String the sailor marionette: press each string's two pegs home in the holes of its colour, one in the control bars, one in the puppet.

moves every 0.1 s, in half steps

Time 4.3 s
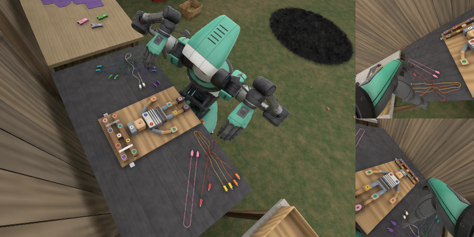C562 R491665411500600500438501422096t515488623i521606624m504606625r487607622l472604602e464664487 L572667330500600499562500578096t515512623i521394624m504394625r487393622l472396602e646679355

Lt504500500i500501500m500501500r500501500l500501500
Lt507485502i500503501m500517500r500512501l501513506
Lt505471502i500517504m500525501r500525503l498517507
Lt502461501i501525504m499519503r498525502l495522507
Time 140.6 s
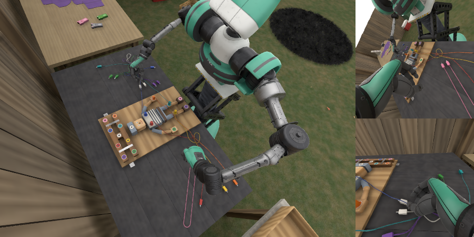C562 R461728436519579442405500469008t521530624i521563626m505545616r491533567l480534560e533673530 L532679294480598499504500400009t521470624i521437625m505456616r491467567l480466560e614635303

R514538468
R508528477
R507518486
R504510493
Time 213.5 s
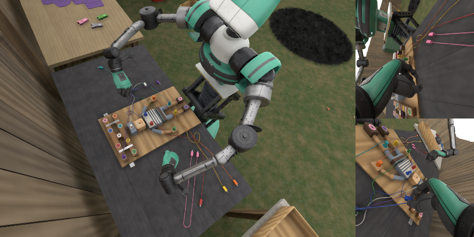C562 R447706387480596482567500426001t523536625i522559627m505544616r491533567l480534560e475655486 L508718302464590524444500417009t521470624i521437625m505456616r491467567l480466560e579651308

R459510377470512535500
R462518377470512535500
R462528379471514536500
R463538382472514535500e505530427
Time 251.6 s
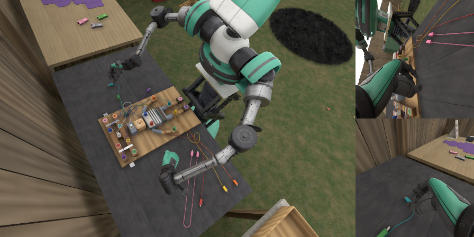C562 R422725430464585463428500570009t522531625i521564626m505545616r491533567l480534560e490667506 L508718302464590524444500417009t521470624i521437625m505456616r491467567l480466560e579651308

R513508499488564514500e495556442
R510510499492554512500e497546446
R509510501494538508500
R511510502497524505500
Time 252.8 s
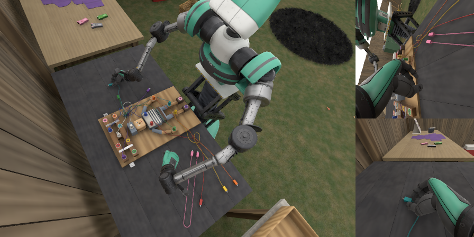C562 R421733429443579477463500593009t522531625i521564626m505545616r491533567l480534560e490680492 L508718302464590524444500417009t521470624i521437625m505456616r491467567l480466560e579651308

R487518494
R492510497
hold
hold
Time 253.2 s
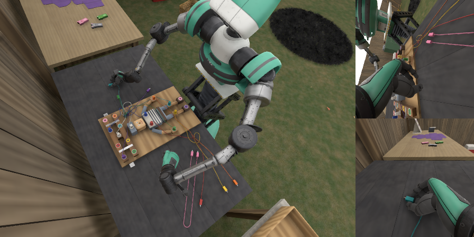C562 R419735428443579477463500593008t522531625i521564626m505544615r491533567l480534560e490681490 L508718302464590524444500417009t521470624i521437625m505456616r491467567l480466560e579651308

hold
Rt500505500i500496500
hold
Ri500496500
Ri500496499
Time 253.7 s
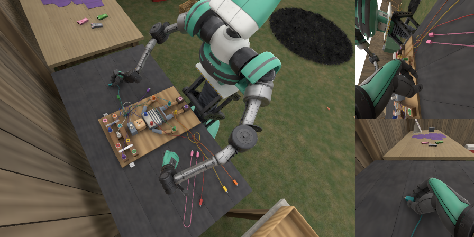C562 R419735428443579477463500593003t522534625i521561626m505544615r491533567l480534560e490681490 L508718302464590524444500417009t521470624i521437625m505456616r491467567l480466560e579651308

Rt499503500i500495499
Rt499504499i499495499
Rt500506499
Rt501507498i499495499
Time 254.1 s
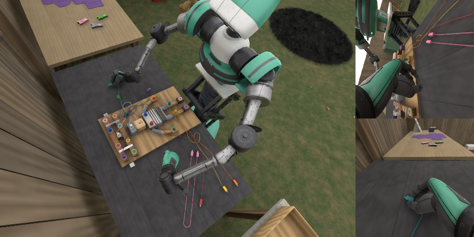C562 R419735428443579477463500593002t521535625i521559626m505544615r491533567l480534560e490681490 L508718302464590524444500417009t521470624i521437625m505456616r491467567l480466560e579651308

Rt502507498i499494498
Rt502508498i500492498
hold
hold
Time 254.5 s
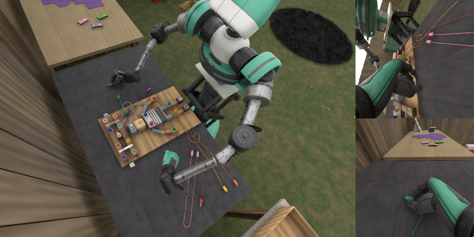C562 R419735428443579477463500593001t522535625i521559627m505544615r491533567l480534560e490681490 L508718302464590524444500417009t521470624i521437625m505456616r491467567l480466560e579651308

R501480496501496498500
R502458489502488497500
R502444482507470490500
R505446477511452483500e484456535
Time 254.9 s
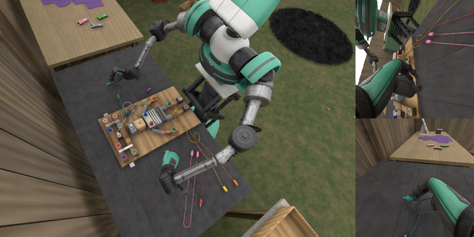C562 R420728426450582472451499587001t523536625i521559627m505544616r491533567l480534560e489678493 L508718302464590524444500417009t521470624i521437625m505456616r491467567l480466560e579651308

R506448468513440480500e483450537
R506450461516434479500e485452531
R507452457519430482500
R508454455523430484500
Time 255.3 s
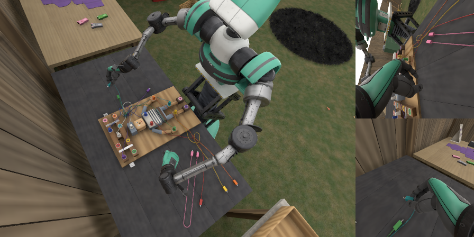C562 R422719419473590466421500562001t523536625i521559627m505544616r491533567l480534560e486669498 L508718302464590524444500417009t521470624i521437625m505456616r491467567l480466560e579651308

R509456453525430488500
R510456452525430490500
R511458450528430494500
R512460448528430497500
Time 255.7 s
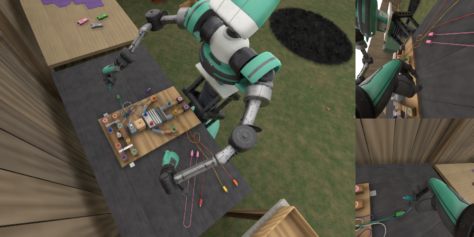C562 R425710408497597478401500512001t523536625i521559627m505544616r491533567l480534560e483664497 L508718302464590524444500417009t521470624i521437625m505456616r491467567l480466560e579651308

R514462447529430500500e480480472
R516464446529430503500e480480468
R517470444527432506500e481484463
R520476441525432509500
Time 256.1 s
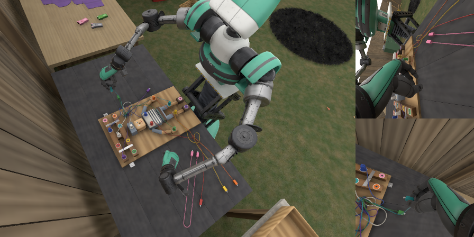C562 R428704398501600497406500466001t523536625i521559627m505544616r491533567l480534560e479661490 L508718302464590524444500417009t521470624i521437625m505456616r491467567l480466560e579651308

R520480441524430514500
R521482439522430517500
R522490441521430519500
R525494440520432520500
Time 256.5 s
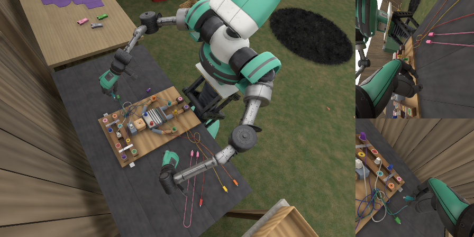C562 R432701386488599510433500426001t523536625i521559627m505544616r491533567l480534560e476660482 L508718302464590524444500417009t521470624i521437625m505456616r491467567l480466560e579651308

R525496440518432524500
R524498442514432526500
R523502443508430527500e494492480
R523506443506430528500
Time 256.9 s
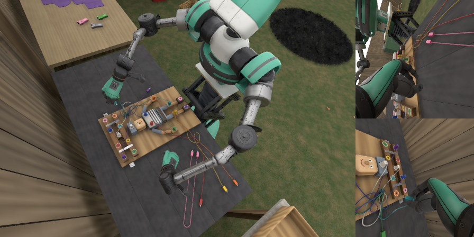C562 R436701374466594509475500403001t523536625i521559627m505544616r491533567l480534560e475659476 L508718302464590524444500417009t521470624i521437625m505456616r491467567l480466560e579651308

R524510446503432528500
R524518449501432527500
R521524454497432529500
R517530456493430529500
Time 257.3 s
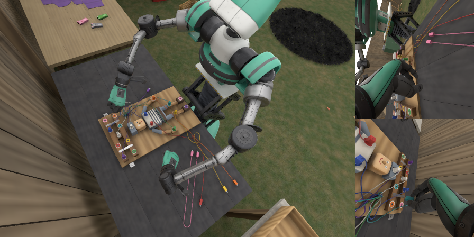C562 R440705363449585489521500402001t523536625i521559627m505545616r491533567l480534560e475659473 L508718302464590524444500417009t521470624i521437625m505456616r491467567l480466560e579651308

R516538461491430528500
R514542464488432526500
R510542471487440523500
R505538477486452517500
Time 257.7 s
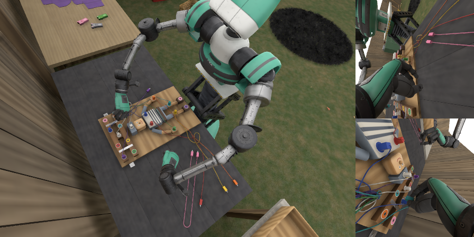C562 R442712356447576463558500418001t523536625i521559627m505545616r491533567l480534560e476663471 L508718302464590524444500417009t521470624i521437625m505456616r491467567l480466560e579651308

R505532482490464512500
R505530484493476507500
R505524489497486505500
R502518497
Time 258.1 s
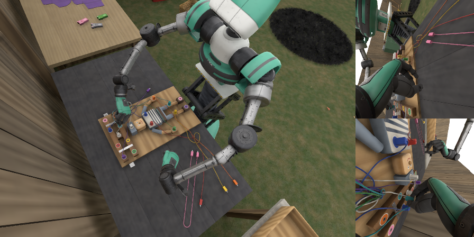C562 R443718352451571449572500430001t523536625i521559627m505545616r491533567l480534560e478669468 L508718302464590524444500417009t521470624i521437625m505456616r491467567l480466560e579651308

hold
R499502502
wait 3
R501500506
R501500510
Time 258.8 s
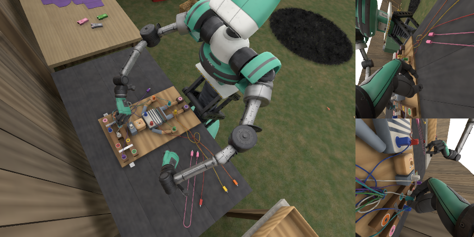C562 R443719352451571449572500431001t523536625i521559627m505545616r491533567l480534560e478669468 L508718302464590524444500417009t521470624i521437625m505456616r491467567l480466560e579651308

R499504509
R499506504
R502508501
hold
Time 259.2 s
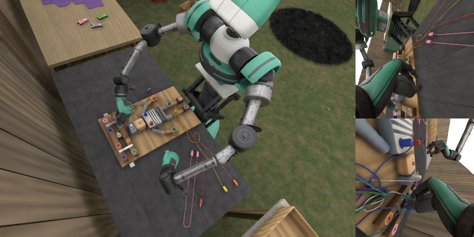C562 R443720354451571449572500431001t523536625i521559627m505545616r491533567l480534560e479670469 L508718302464590524444500417009t521470624i521437625m505456616r491467567l480466560e579651308

R507502497
R512500496
R518500495
R517498497e496492502
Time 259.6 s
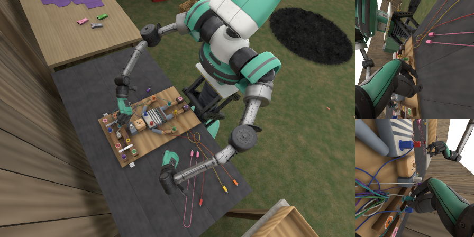C562 R445721353451571449572500431001t523536625i521559627m505545616r491533567l480534560e479670469 L508718302464590524444500417009t521470624i521437625m505456616r491467567l480466560e579651308

hold
R501496498
R489494498
R482490498
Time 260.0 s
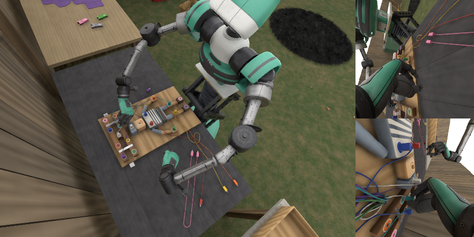C562 R445720352451571449572500431001t523536625i521559627m505545616r491533567l480534560e478669469 L508718302464590524444500417009t521470624i521437625m505456616r491467567l480466560e579651308

R484492499
R493496500
hold
hold
hold
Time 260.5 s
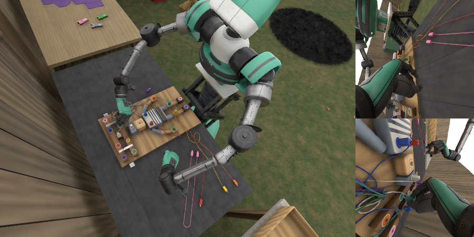C562 R443719352451571449572500431001t523536625i521559627m505545616r491533567l480534560e478669468 L508718302464590524444500417009t521470624i521437625m505456616r491467567l480466560e579651308

hold
R500502500
R497506501
R498508499
R500508500
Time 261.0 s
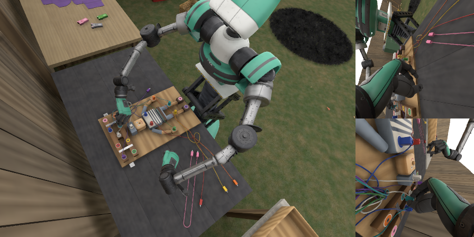C562 R443721352451571449572500431001t523536625i521559627m505545616r491533567l480534560e478669467 L508718302464590524444500417009t521470624i521437625m505456616r491467567l480466560e579651308

R502506501
R502506501
R500506500
hold
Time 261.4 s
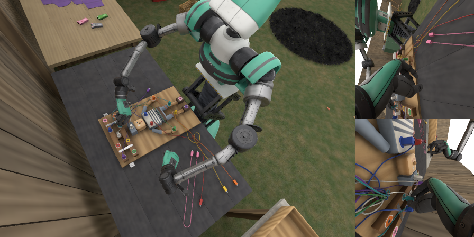C562 R443721352451570449572500431001t523536625i521559627m505545616r491533567l480534560e479670467 L508718302464590524444500417009t521470624i521437625m505456616r491467567l480466560e579651308

hold
hold
R499504502
R502506501
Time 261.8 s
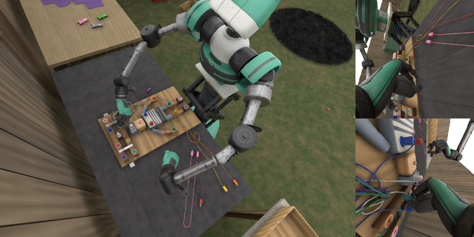C562 R443721352451570449572500431001t522536625i521559627m505545616r491533567l480534560e479670467 L508718302464590524444500417009t521470624i521437625m505456616r491467567l480466560e579651308

R503510502
R507514504t498500499i500499499
R505510503t497500499
R503508502
